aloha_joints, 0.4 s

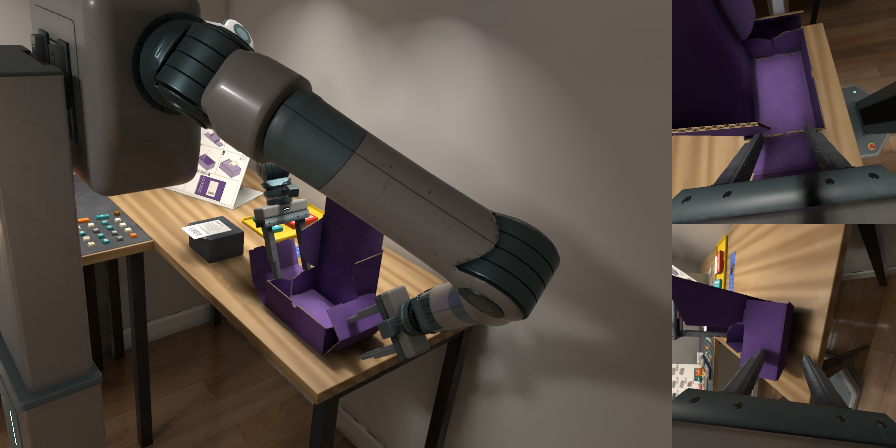R joints 52 61 -101 101 124 -28 -1, 431 -231 68, 1 72 -70, -1 -70 -72, 67. L joints 84 24 -138 110 52 -24 16, 459 57 79, 0 -40 -92, -100 1 -1, 76. Torso joints 926. Base. Camera -283 -891 766, 62 67 -42, 76 -64 10
[1.475, 0.427, -2.400, 1.922, 0.912, -0.419, 0.287, 0.60, 0.902, 1.071, -1.766, 1.757, 2.159, -0.481, -0.015, 0.52, 0.926, 0.000, 0.000, 0.000]

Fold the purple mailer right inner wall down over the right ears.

[1.469, 0.415, -2.407, 1.909, 0.922, -0.415, 0.283, 0.60, 1.141, 0.985, -2.063, 1.892, 1.711, -0.291, 0.550, 0.53, 0.925, 0.000, 0.000, 0.000]
